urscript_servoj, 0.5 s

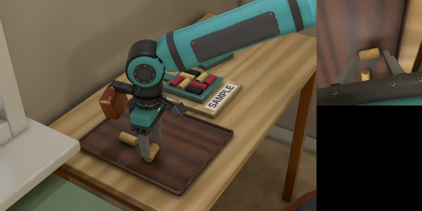R joints -13 -1 112 0 68 19, 614 125 47, 0 0 -100, 11 99 0, 62. Camera 350 905 729, 24 -79 -57, -96 -27 -4
servoj([-0.2237, -0.0097, 1.9631, -0.0023, 1.1861, 0.3374])
rq_move(111)

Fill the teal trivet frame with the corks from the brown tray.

servoj([-0.2249, -0.0025, 1.9830, -0.0023, 1.1589, 0.3387])
